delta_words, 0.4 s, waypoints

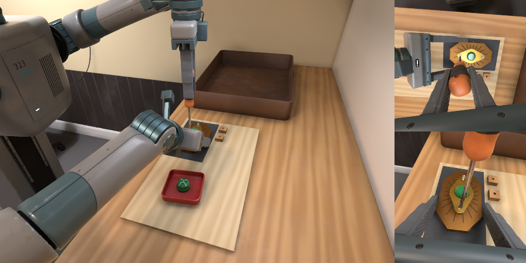R -28 427 560, 24 63 74, 95 0 -31, 88. L -26 264 554, 0 100 1, 11 -1 99, 33. Base. Camera 1256, -1 58 81, 100 2 0

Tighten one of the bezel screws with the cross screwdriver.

R down 1 tipaway 0 close 10 L left 1 up 2 away 4 ccw 57 close 33 B500500500
